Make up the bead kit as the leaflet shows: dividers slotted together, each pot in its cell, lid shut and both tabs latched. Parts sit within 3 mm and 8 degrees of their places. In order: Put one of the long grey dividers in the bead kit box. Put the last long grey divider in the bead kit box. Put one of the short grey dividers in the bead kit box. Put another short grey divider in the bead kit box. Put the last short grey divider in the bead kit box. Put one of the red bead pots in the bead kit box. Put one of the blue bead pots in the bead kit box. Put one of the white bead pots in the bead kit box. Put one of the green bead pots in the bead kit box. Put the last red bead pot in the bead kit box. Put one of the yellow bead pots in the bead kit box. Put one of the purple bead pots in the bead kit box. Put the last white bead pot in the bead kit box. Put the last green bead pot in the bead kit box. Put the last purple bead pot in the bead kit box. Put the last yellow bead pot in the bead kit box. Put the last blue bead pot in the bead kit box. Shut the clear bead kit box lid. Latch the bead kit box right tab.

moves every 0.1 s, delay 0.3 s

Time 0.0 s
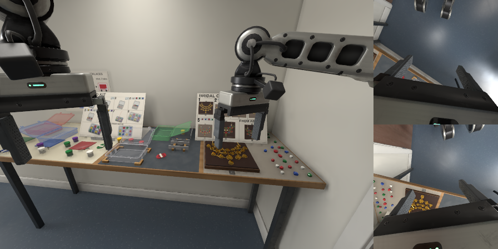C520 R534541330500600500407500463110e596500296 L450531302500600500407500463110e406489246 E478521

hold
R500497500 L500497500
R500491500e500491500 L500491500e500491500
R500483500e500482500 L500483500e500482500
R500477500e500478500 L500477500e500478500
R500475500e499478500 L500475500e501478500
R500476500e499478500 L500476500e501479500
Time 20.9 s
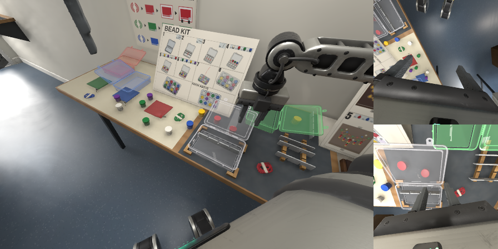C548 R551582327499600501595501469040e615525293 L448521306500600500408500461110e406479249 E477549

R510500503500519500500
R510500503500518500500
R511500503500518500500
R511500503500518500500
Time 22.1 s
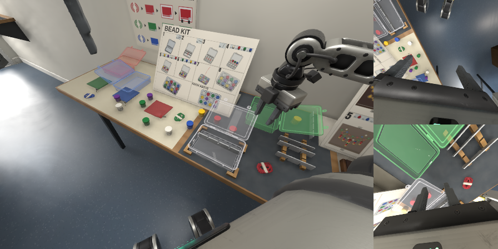C548 R566582331500600500536500407040e620530283 L448521306500600500408500461110e406479249 E477549

R511500503500518500500
R511500503500518500500
R510500503500519500500
R510500503500518500500
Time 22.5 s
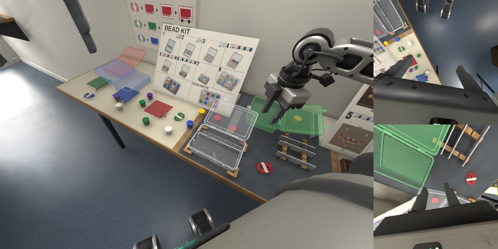C548 R570582333500600500508500400040e621531281 L448521306500600500408500461110e406478249 E477549

R510500503500518500500
R511500503500518500500
R511502503500518500500
R510509503500517499500
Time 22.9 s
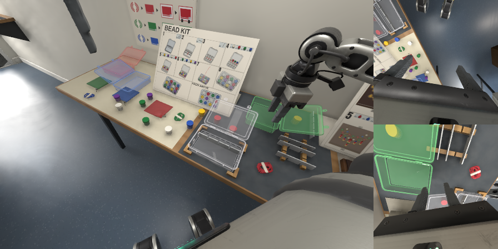C548 R575582334500600500480500402040e621532278 L448521306500600500408500461110e406478249 E477549

R508515503500515499500e500504498
R505512502500509500500
hold
hold
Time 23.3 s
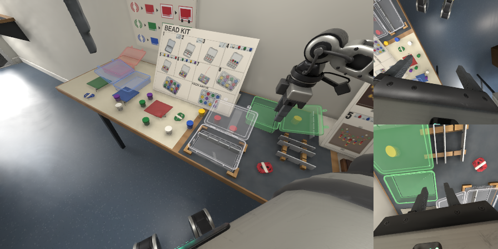C548 R579583335500600500457501410040e622532277 L448521306500600500408500461110e406478249 E477549

R500499500500500500500
R500501500
R500509500500501500500
R500515500
R500511500
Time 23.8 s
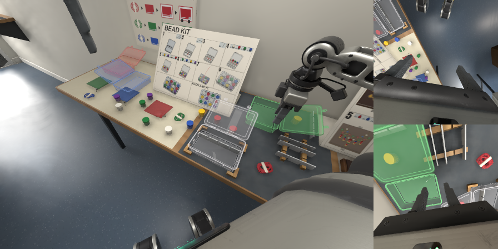C548 R580586336500600500450500414040e622534277 L448521306500600500408500461110e406478249 E477549

hold
R500500500
hold
hold
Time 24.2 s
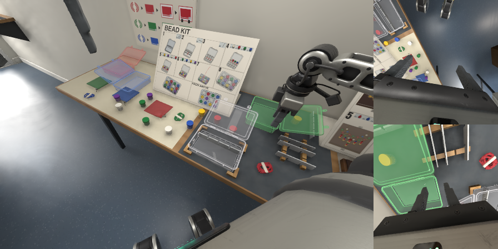C548 R580591336500600500449500414040e622533277 L448521306500600500408500461110e406478249 E477549

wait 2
R503509497500501500486
R506519495
R505523496
R502523499
R500516500
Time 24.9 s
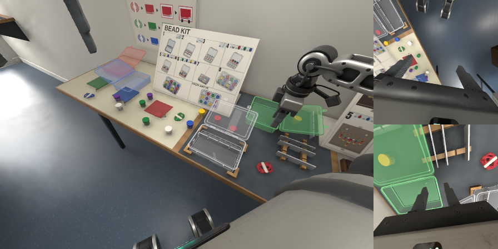C548 R581592335500600500448500414028e622533276 L448521306500600500408500461110e406478249 E477549

R500508500500500501500
hold
hold
hold
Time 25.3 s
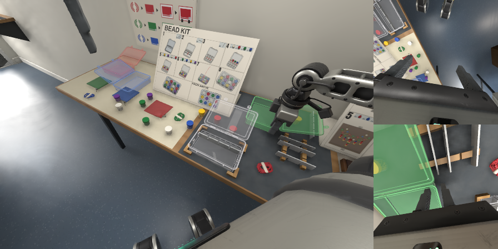C548 R582602334500600500448500414026e622533276 L448521306500600500408500461110e406478249 E477549

R500500500500500500474
hold
hold
hold
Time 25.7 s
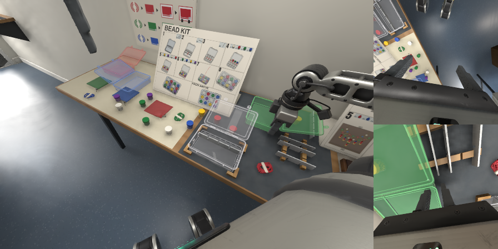C548 R582602334500600500448500414014e622533276 L448521306500600500408500461110e406478249 E477549

R500499500
R500497500
R498496505500499500500
R494498515500497500500
R491500523500495500500
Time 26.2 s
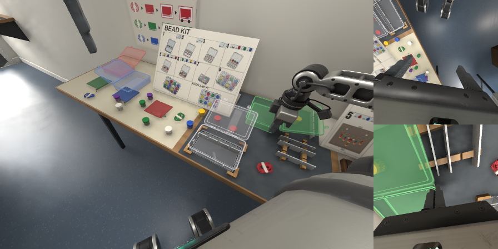C548 R582602334500600500448500414002e622533276 L448521306500600500408500461110e406478249 E477549

R490500525500495499500
R492499523501496499500
R494499517501497500500
R496500510
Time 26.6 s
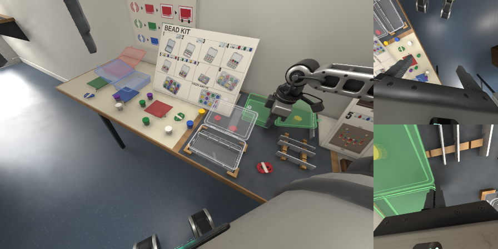C548 R580601341500600499453499412002e620531282 L448521306500600500408500461110e406478249 E477549

R498502505500499500500
R500504501500499500500
R500504500
R500503499
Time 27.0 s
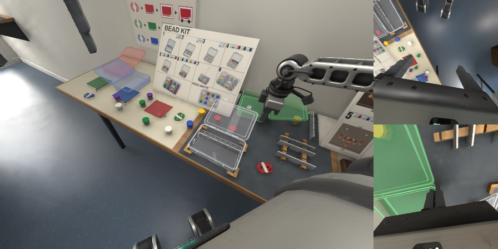C548 R577601348500600500456500410002e617528290 L448521306500600500408500461110e406478249 E477549

hold
hold
R500500500500500500500
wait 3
R500500500500500500524
hold
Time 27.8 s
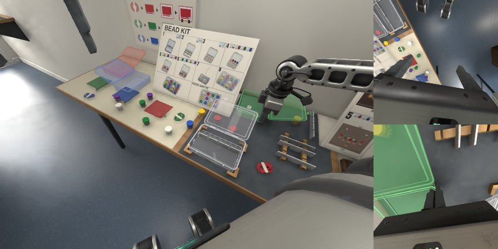C548 R577602348500600500457500410002e616528291 L448521306500600500408500461110e406478249 E477549

hold
hold
R500495500
R500481500
R500470499500499500500
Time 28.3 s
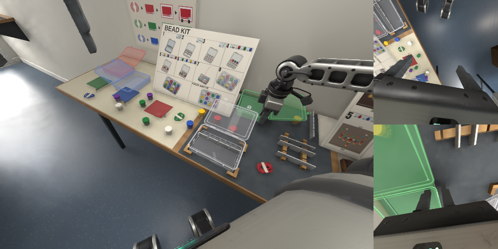C548 R577602348500600500457500410026e616528291 L448521306500600500408500461110e406478249 E477549

R500467499500495500500
R500464500499490500500
R500458500499487500500
R498455499500485500500
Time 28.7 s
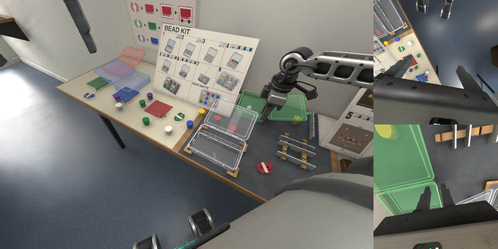C548 R577593348500600500458500409026e618528288 L448521306500600500408500461110e406478249 E477549

R493459497500483500500
R486467495500483499500
R478479491500483499500
R472489488499483500500
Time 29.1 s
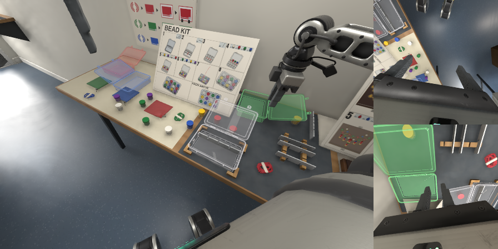C548 R576574348499600500478500402026e617526289 L448521306500600500408500461110e406478249 E477549

R467496486499483500500
R465500485500483500500
R464500485500482500500e491488512
R465500485500483501500e489487514
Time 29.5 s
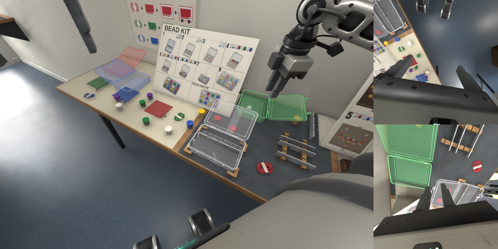C548 R566566343500600500504500400026e615524293 L448521306500600500408500461110e406478249 E477549

R465500486500483501500e487489516
R465501485499483500500
R467500486500484500500
R472500488500486501500
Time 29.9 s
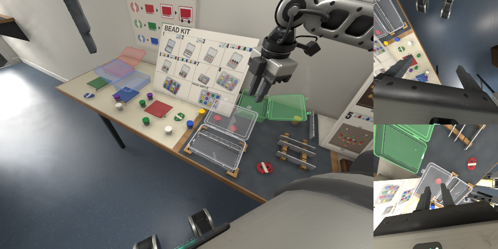C548 R552566338500600500527500404026e612520298 L448521306500600500408500461110e406478249 E477549

R480500491500490501500
R487500495500486500500
R494500498500470500500
R499500500500456500500
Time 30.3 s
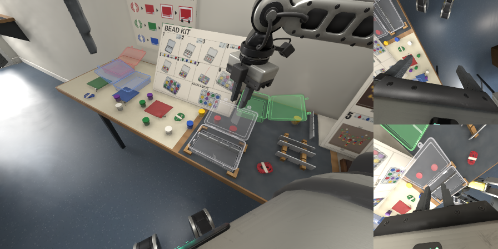C548 R538566332500600500550500413026e605516305 L448521306500600500408500461110e406478249 E477549

R501500501500450500500e501499499
R500500500500449500500
R500500500500449500500
R500500500500449500500
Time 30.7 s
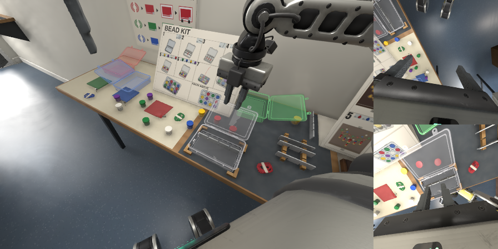C548 R535566330500600500581500442026e603515307 L448521306500600500408500461110e406478249 E477549

R500500501500449500500
R500500500500449500500e499499500
R500500500500449500500
R500500500500449500500
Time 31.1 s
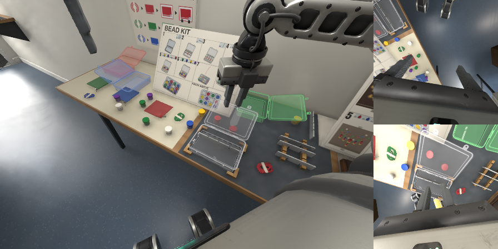C548 R535566330500600500599500516026e603516307 L448521306500600500408500461110e406478249 E477549

R500500500500449500500
R500500500500449500500
R500500500500449500500e499499500
R500500500500449500500
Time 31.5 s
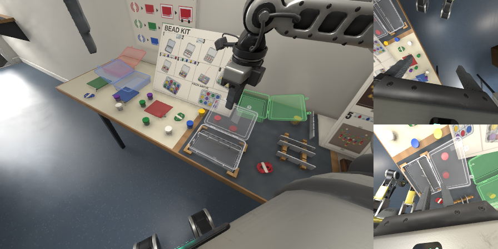C548 R535566330500600500560500580026e603516307 L448521306500600500408500461110e406478249 E477549

R500500500500449500500
R501500500500449500500
R500500500500449500500
R500500500500457500500e499498500
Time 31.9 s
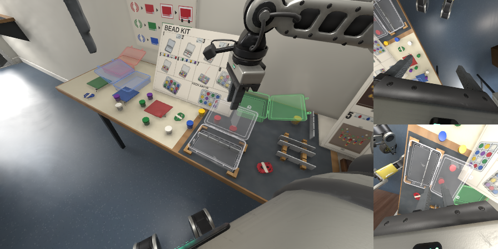C548 R535566330500600500486500599026e603516307 L448521306500600500408500461110e406478249 E477549

R500500500500477500500
R500500500500493500500
R500500500
hold
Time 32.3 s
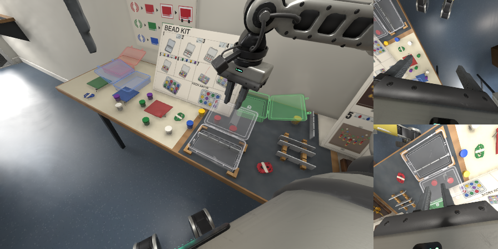C548 R535566330500600500424500564026e603517307 L448521306500600500408500461110e406478249 E477549

B500500498
B500500491
B501500479
B502500466
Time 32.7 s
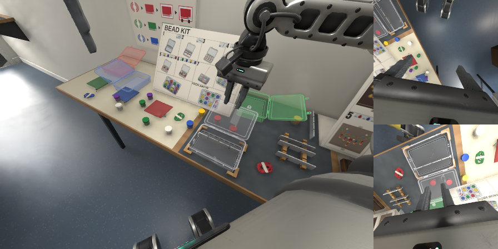C548 R535566330500600500420500559026e603517307 L448521306500600500408500461110e406478249 E477549

R501500500 L501500501 B503500455
B503500445
B503500437
R501500500 L501500500 B504500431
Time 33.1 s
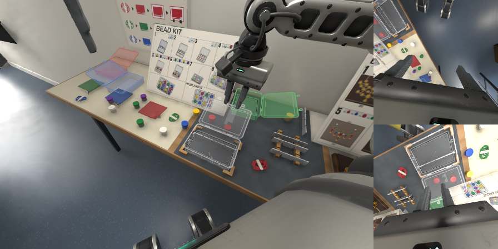C548 R535566330500600500420500560026e605517305 L448521306500600500408500461110e406478251 E477549

B504499427
B504499425
B504500425
B504500428
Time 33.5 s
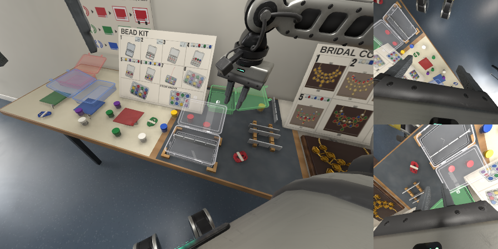C548 R535566330500600500420500560026e603517307 L449521306500600500408500461110e406478249 E477549

B504500433
B503500439
B502500447
B502500458
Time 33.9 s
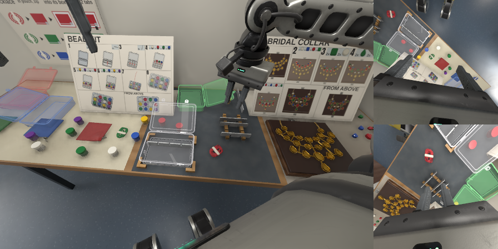C548 R535566330500600500420500560026e604517307 L449521306500600500408500461110e406478249 E477549

R499500500 B502500469
L499500500 B501500481
L499500499
R499500500 L499500499
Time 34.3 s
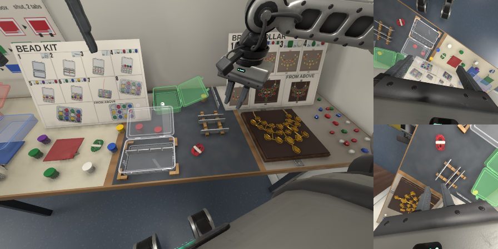C548 R535566330499600500420499560026e603517307 L449521306500600500408500461110e406478249 E477549

R499500500
hold
L500500500
hold
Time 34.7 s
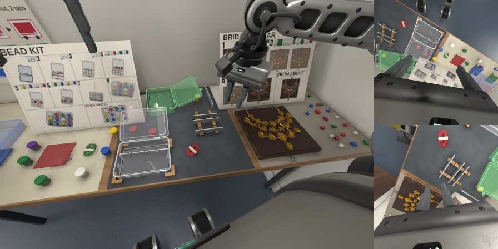C548 R535566330500600500420500560026e603517307 L448521306500600500408500461110e406478249 E477549

hold
R500501502500499500500 L498502499
R499506511502495499500 L490511492500501500500
R498512522505490499492 L480522485500503500500
R496517529507486498500 L472529481500504500500
R496519534507484498500 L469532478500504500500
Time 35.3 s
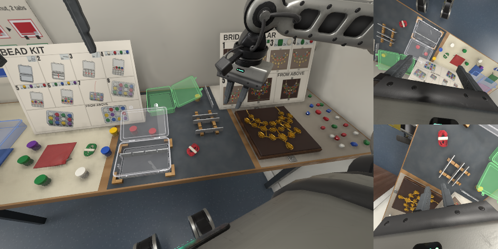C548 R535566331500600500419500559026e603517307 L448521306500600500408500461110e405479249 E477549

R497520535507483498500 L468533477500504500500e472519473
R497519535508483498500 L468533477500504500500e475519472
R496519536508483498500 L469532477500504500500e477522472
R496519536508483499500 L468533477499504500500e479524471
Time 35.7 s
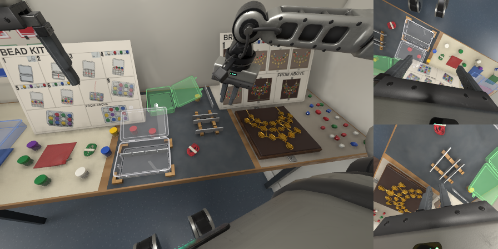C548 R533573343501600509409498542018e600518311 L437533298500600500406500466110e393486241 E477549

R495519536508483499500 L468533477499504500500
R496519535508483498500 L469532477500504500500
R496519534508484498500 L469532478500504500500
R496517532508485499500 L471530479500504501500
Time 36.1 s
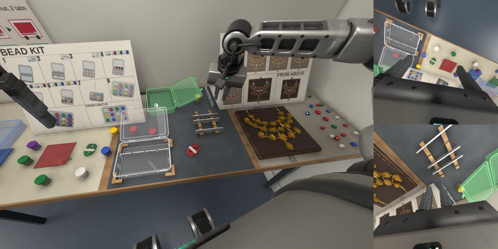C548 R532582360500598521401497514018e595521315 L421549286500600500404500473110e381498224 E477549

R496513525506489499500e491502506 L478524483499503501500
R498508516504493499500 L485516489500502500500
R499503508502496500500 L492508495500501500500
hold
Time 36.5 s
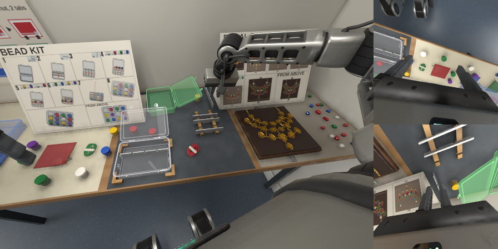C548 R530590375496595532400499490018e590523318 L408563277500600500402500479110e376510211 E477549

hold
R500500500
hold
L500500500
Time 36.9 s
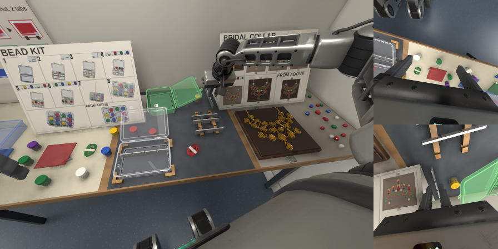C548 R530592377495594533401500485018e590524319 L405566275500600500402500480110e375512209 E477549

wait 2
R501503498501500500500
R502507495501501500500
R502511496
R501514499
R500519500
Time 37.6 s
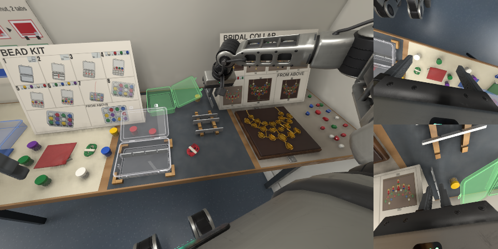C548 R530593377495594534401500485018e590524319 L405566275500600500402500480110e376512209 E477549

R500522500
R500517500
R500509500
hold
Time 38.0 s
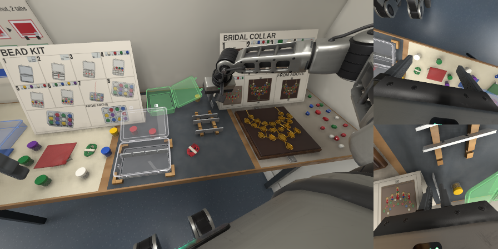C548 R530599376496594534401500486018e590526319 L405566275500600500402500480110e376512209 E477549

hold
R500500500500500500482
hold
hold
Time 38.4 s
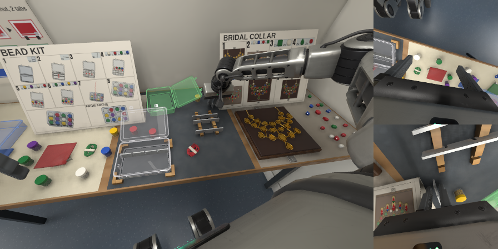C548 R530604376495594534401500486018e589528319 L405566275500600500402500480110e375512209 E477549

hold
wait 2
R500489500
R500478500500501500500
R500469500500505500500
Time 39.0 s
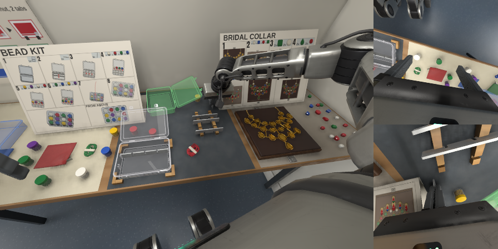C548 R530604376495594534401500486002e589528319 L405566275500600500402500480110e376512209 E477549

R500465500500510500500
R497461497500515500500
R493461491500518500500e492482503
R483470482500518500500
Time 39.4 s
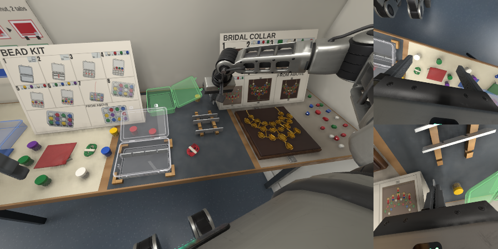C548 R530596376497594535401500489002e590525319 L405566275500600500402500480110e375512209 E477549

R473482473500518500500
R466492466499518500500
R463497463500517500500
R462500462500517500500
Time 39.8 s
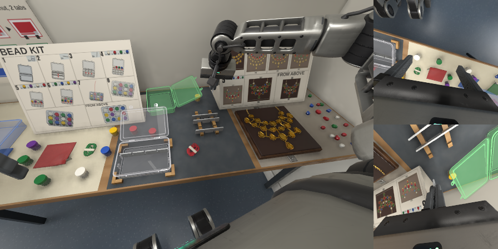C548 R527579372505594535401500515002e587518320 L405566275500600500402500480110e376512209 E477549

R462501462500517500500
R462501461499517500500
R462501461499517500500e454495507
R462500462500517501500
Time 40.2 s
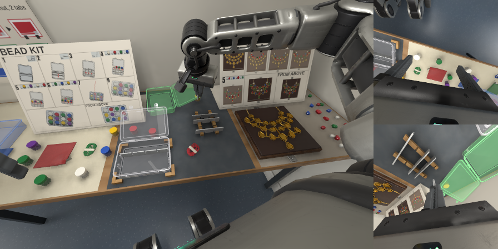C548 R511577356514594532408500540002e573515325 L405566275500600500402500480110e376511209 E477549

R462500462500517501500
R462500461500517500500
R462500461500517500500
R461500461500517500500
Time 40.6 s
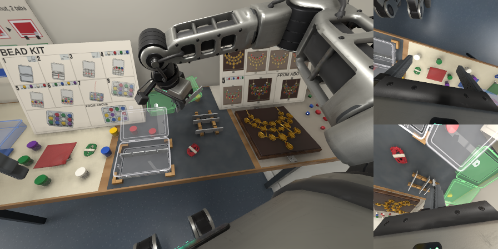C548 R494578339522594527422500562002e553514329 L405566275500600500402500480110e376512209 E477549

R461500461500517500500e452496485
R462500461500517501500e452490480
R462501462500517501500
R463505463500517501500
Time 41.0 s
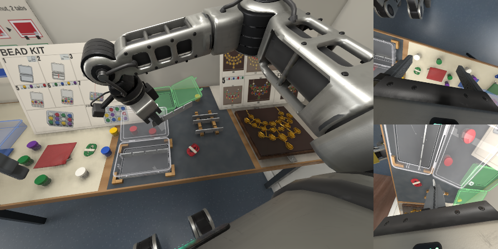C548 R475578320529594520443501582002e525515324 L405566275500600500402500480110e375512209 E477549

R467510466500517500500
R478522476500517500500
R489532488500516501500
R497532496500510501500
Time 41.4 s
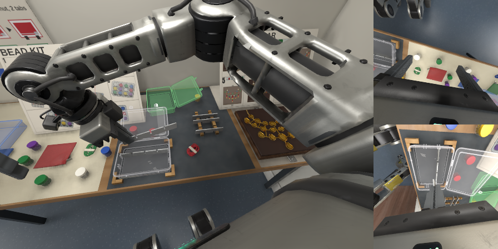C548 R460578305533594513464500593002e511515317 L405566275500600500402500480110e376512209 E477549

R500525499500504500500
R500513500
R500504501
R500500501500500501500
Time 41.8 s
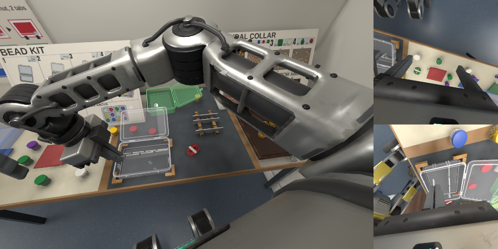C548 R454591298535594505485500599002e503524312 L405566275500600500402500480110e376512209 E477549

hold
hold
hold
R499500501
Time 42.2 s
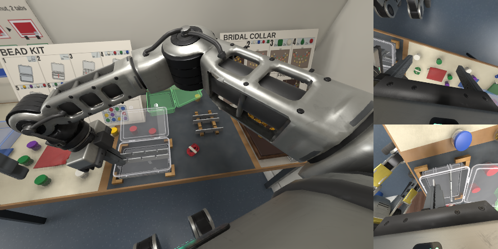C548 R454593298534594505486500599002e503525312 L405566275500600500402500480110e376512209 E477549

R498501503
R497502504500501499500
R498502503
R499504501
R499505500
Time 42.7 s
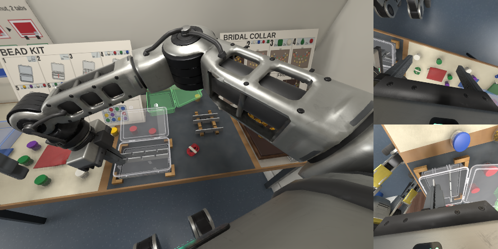C548 R453594299534594505486500599002e502525312 L405566275500600500402500480110e376512209 E477549

R500505500
R500506500
R500506500
R500505500
